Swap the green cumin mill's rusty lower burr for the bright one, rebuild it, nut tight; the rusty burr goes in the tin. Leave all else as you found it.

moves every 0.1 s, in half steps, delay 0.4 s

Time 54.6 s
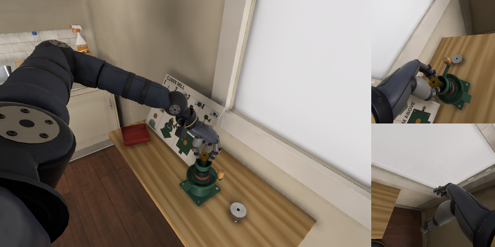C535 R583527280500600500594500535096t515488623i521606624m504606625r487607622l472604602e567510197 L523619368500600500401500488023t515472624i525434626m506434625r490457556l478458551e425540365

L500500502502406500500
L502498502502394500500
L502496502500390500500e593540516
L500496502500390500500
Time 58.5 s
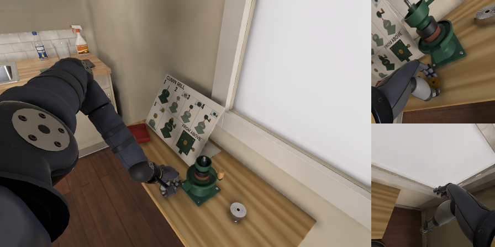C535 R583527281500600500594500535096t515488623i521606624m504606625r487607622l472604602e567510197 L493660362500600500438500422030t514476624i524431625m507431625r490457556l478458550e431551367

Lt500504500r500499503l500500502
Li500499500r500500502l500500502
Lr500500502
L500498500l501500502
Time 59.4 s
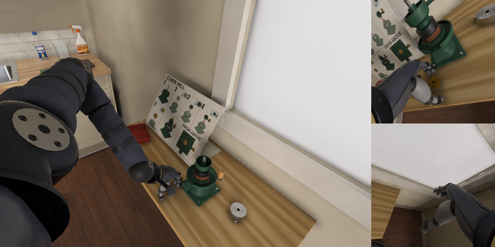C535 R583527280500600500594500535096t515488623i521606624m504606625r487607622l472604602e567510197 L493660362500600500438500422070t515496624i523411625m507411625r490459565l478460558e431550367

L510394501e449448478
L521396503e457458477
L537402507500506500500e472470484
L554412511500512500500e485486492
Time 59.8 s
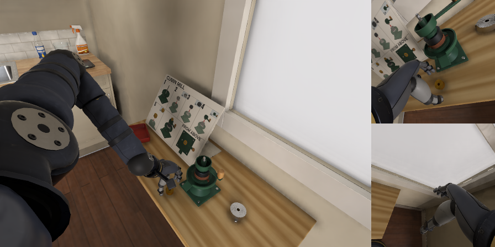C535 R583527281500600500594500535096t515488623i521606624m504606625r487607622l472604602e567510197 L493647362500600500438500422070t515496624i523411625m507411625r490460566l478460559e423540365

L575428518500518500500
L587444521500524500500
L592466522500526500500
L587492521500522500500
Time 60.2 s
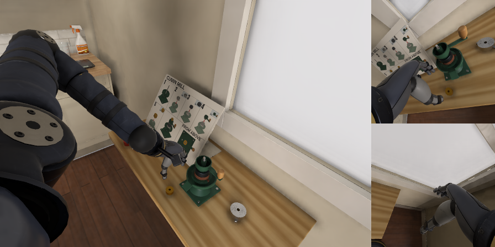C535 R583527280500600500594500535096t515488623i521606624m504606625r487607622l472604602e567509197 L499625363500600500435500424070t515496624i523411625m507411625r490460566l478461560e417534361

L554532513500514500500
L519562506
L500560500
L496540499
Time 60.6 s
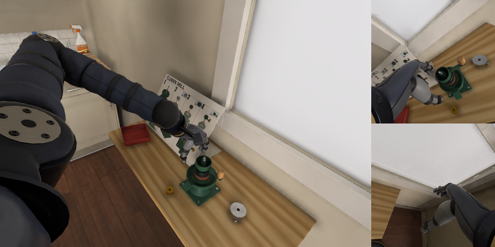C535 R583527280500600500594500535096t515488623i521606624m504606625r487607622l472604602e567510197 L518615368500600500423500436070t515496624i523411625m507411625r490460566l478461560e425540366

L498520498
hold
hold
hold
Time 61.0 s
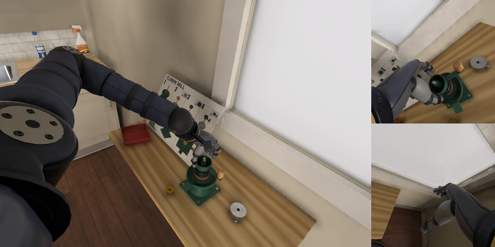C535 R583527281500600500594500535096t515488623i521606624m504606625r487607622l472604602e567510197 L523625369499600500421499439070t515496624i523411625m507411625r490460566l478461560e430545367

Lt500496500i500504500m500504500
Lt500495500i500505500m500505500
Li500505500m500505500
Lt500496500i500505500m500505500
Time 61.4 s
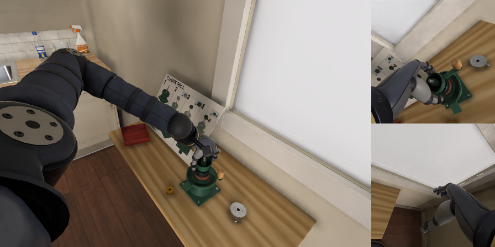C535 R583527280500600500594500535096t515488623i521606624m504606625r487607622l472604602e567510197 L523627369500600500421500439070t515496624i523411625m507411625r490460566l478461560e431545367

Lt500496500i500505500m500505500
Lt500496500i500505500m500505500
Lt500496500i500501500m500505500
Lt500501500m499500500
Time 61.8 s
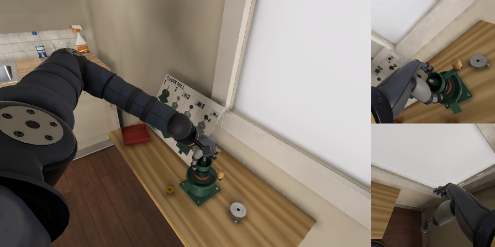C535 R583527280500600500594500535096t515488623i521606624m504606625r487607622l472604602e567510197 L523627369500600500421500439059t515491624i523417625m507417625r490460566l478461560e431545367

Lt500492499i500504499m500503499r500500499l501500499
Lt501482498i499509499m500507498r500500497l501500497
L500496500t502476496i499512498m500511497
L500476500r500500497l501500497
L500452500t502477496i499513499m500512498r500500497l501499497
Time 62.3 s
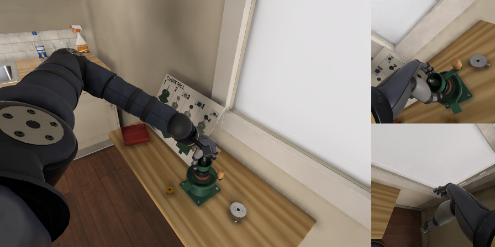C535 R583527281500600500594500535096t515488623i521606624m504606625r487607622l472604602e567510197 L523627369500600500421500439053t515488624i524420625m506420625r490460566l478461559e431545367

L500430498
L501422496502500500500r500500497l500500498
L504436483504504501500t500476496i499513498l500500498
L509464464504508503500r500499497l500500498
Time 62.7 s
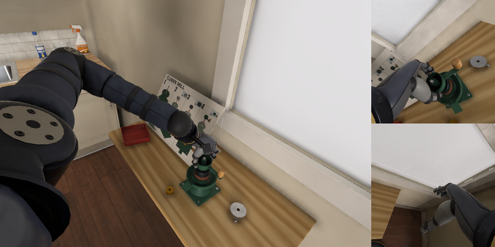C535 R584527281500600500594500535096t515488623i521606624m504606625r487607622l472604602e567510197 L523622369500600500421500439050t516487624i524420625m506421625r490460562l479461555e429543367

L515512448507512505500
L519554433509516505500
L519574427509518507500t502476496r500499499l500499499
L519576427509518507500
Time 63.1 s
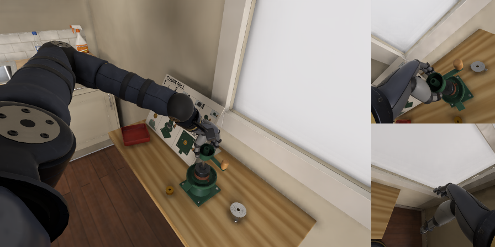C535 R583527280500600500594500535096t515488623i521606624m504606625r487607622l472604602e567510197 L523610366499600502420500440050t515487624i524421626m506422625r490460559l479460553e427541366

L518576425511518505500
L519576427511518505500r500499499l500499499e566560499
L517580433509518505500
L515582444509516505500
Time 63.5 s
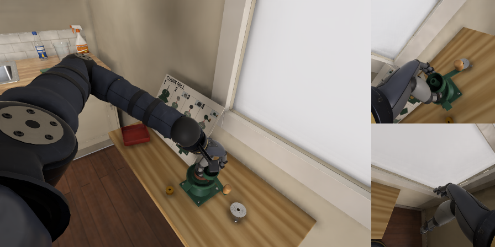C535 R584527281500600500594500535096t515488623i521606624m504606625r487607622l472604602e567510197 L528624350494599510412500452050t514487624i524421626m507422625r490459557l478460552e439552369

L507586463r499499499
L504580483
L499560494500502500500
L498538498
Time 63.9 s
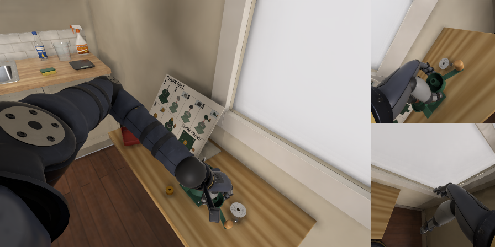C535 R583527280500600500594500535096t515488623i521606624m504606625r487607622l472604602e567510197 L531642336492598519407500464050t515487624i524421626m507422625r490458556l478459551e452566367

hold
L498504500
hold
hold
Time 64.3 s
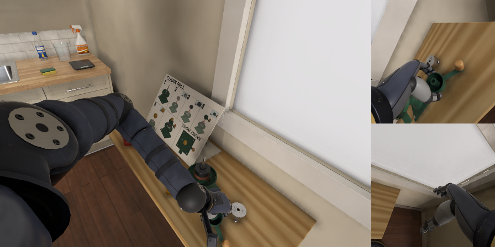C535 R583527281500600500594500535096t515488623i521606624m504606625r487607622l472604602e567510197 L532655334492598519406499465050t515487624i524421626m507422625r490457556l478459551e456573364

L500500500
hold
Lt503476495
hold
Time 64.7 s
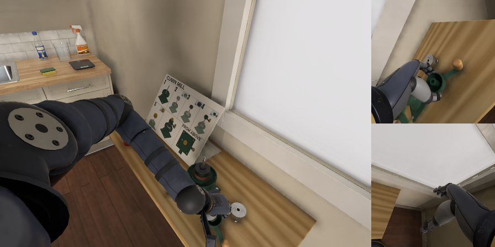C535 R583527280500600500594500535096t515488623i521606624m504606625r487607622l472604602e567510197 L532656334492598519406500465050t515487624i524421625m506422625r490457556l478459551e456574364

Lt503479497i499510499m500509498
Lt501491499i499504499m500504499
Lt499500500i500499500m500499500
Lt499502500i500498500m500498500
Lt499503500i500497500m500497500
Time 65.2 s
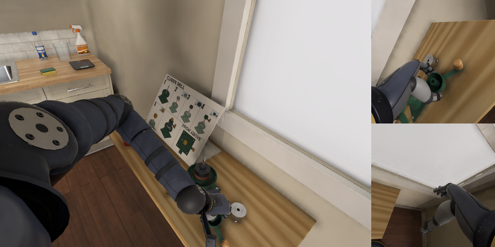C535 R583527280500600500594500535096t515488623i521606624m504606625r487607622l472604602e567510197 L532656334492598519406499465050t515487624i524421625m507422625r490457556l478459551e456574364

Lt500503500i500496500m500496500
Lt500507500i500493500m500492500r500500503l500501503
Lt500505500r500501504
Lt500503500r500502507l501502506
Ll501501504
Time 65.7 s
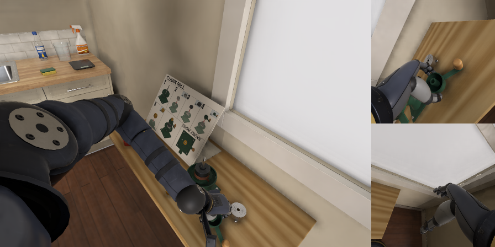C535 R583527280500600500594500535096t515488623i521606624m504606625r487607622l472604602e567510197 L532656334492598519406499465058t515491624i524417625m507418625r490457556l478459551e456574364

L500498500r500499503l500500503
L500480500t500499500r500500502l500500502
L500456502500498500500r500500502
L495436523498494498500r500501502
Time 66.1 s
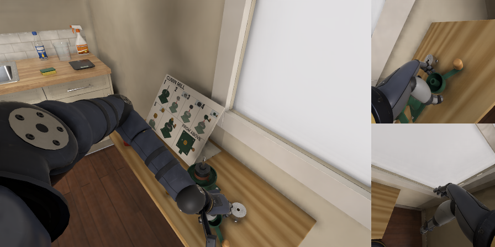C535 R583527280500600500594500535096t515488623i521606624m504606625r487607622l472604602e567510197 L532656334492598519406499465069t515495624i524412625m507412625r490459563l478461556e456574364

L486422548493488495500l501500501
L481418567489482493500l501500501
L479420573487480494500
L482420577489480493500
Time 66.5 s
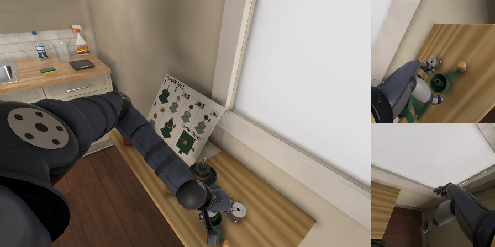C535 R584527280500600500594500535096t515488623i521606624m504606625r487607622l472604602e567510197 L531647336492598519407500464068t515495624i524412625m507412625r490459565l478461558e453569366

L482420577489482493500
L482422577489482493500
L480426575489480493500
L483472557491484495500
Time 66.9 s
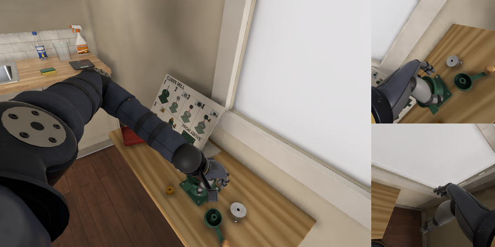C535 R583527281500600500594500535096t515488623i521606624m504606625r487607622l472604602e567510197 L527630352495599510413501451068t515495624i524412625m507412625r490460566l479461559e439553369

L490532534496492497500
L496572517498496500500
L501582506
L502568500
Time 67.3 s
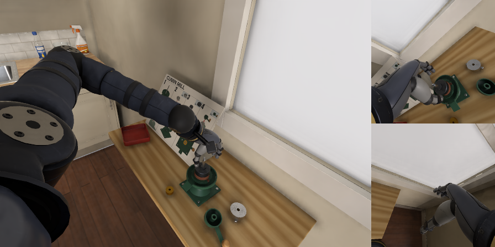C535 R583527280500600500594500535096t515488623i521606624m504606625r487607622l472604602e567510197 L523617366500600501420501439068t515495624i524412625m507412625r490460566l479461559e429543367

L500546498
L498522498
hold
hold
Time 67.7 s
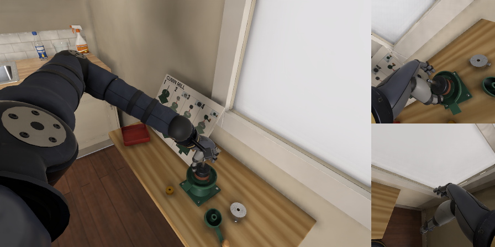C535 R584527281500600500594500535096t515488623i521606624m504606625r487607622l472604602e567510197 L523632369499600500421500438068t515495624i524412625m507412625r490460566l479461559e433548368

hold
Lt500497500i500502500m500503500
Lt500495500i500505500m500505500
Lt500495500m500505500
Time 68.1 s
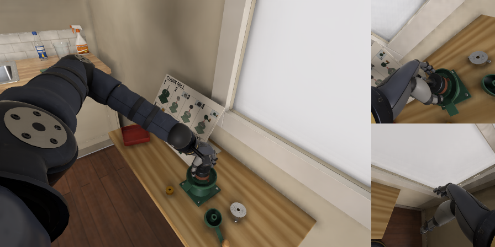C535 R583527280500600500594500535096t515488623i521606624m504606625r487607622l472604602e567510197 L523635368500600500421500438068t515495624i524412625m507412625r490460566l479461559e433549368

Lt500495500i500505500m500505500
Lt500495500i500505500m500505500
Lt500496500i500505500m500505500
Lt500501500i500505500m500505500
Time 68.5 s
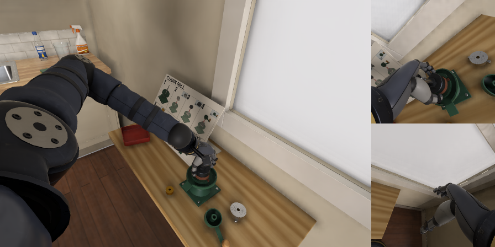C535 R583527281500600500594500535096t515488623i521606624m504606625r487607622l472604602e567510197 L523635368500600500421500438060t515491624i524416625m507416625r490460566l479461559e433549368

Lt500501500i500501500m499500500
Lt501493500i499503500m500502500
L500500498t501483498i499506499m500505498r500500497l500500498
Lt501478497i499509499m500509498
L500480500m500509498r500500497l501500497
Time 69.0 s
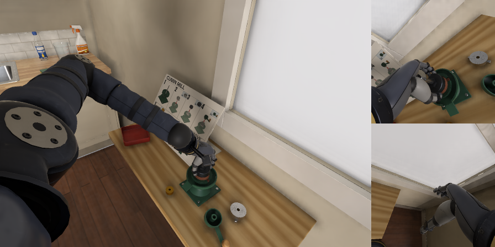C535 R583527281500600500594500535096t515488623i521606624m504606625r487607622l472604602e567510197 L523635369500600500421500438053t515489624i524421625m506421625r490460566l479461559e433549368

L502456500t502479497i499511499m500511498r500500497
L502430500i499512498l501499498
L500414500r500500497l500500498
L492414503500498498500
L479426509500494500500t501478496i499510498r500499497l500500498
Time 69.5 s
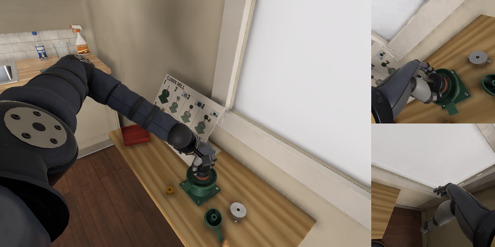C535 R583527281500600500594500535096t515488623i521606624m504606625r487607622l472604602e567510197 L523634368499600500421500438049t515486624i524421625m506421625r490460563l479461557e433548368

L453464526500484500500
L425506542500474500500e455466480
L415540547500466500500r500499498l500499498e465476482
L423556544500466500500e483486490
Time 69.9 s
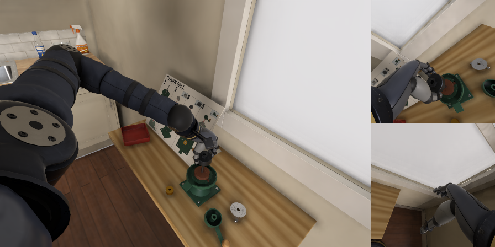C535 R583527280500600500594500535096t515488623i521606624m504606625r487607622l472604602e567510197 L522616369500600500422501437049t516486625i524422625m506422625r490460559l479461554e426540366

L436578535500476502500e496502499
L455590526i499511499r500499499l500499499
L474600516
L485604508
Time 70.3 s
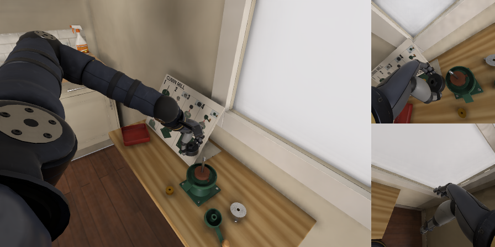C535 R583527281500600500594500535096t515488623i521606624m504606625r487607622l472604602e567509197 L507619378500600500437500422049t515486625i524422625m506422625r490458557l478460552e418534362

L494600501
L498592498
L500568498
L500542498
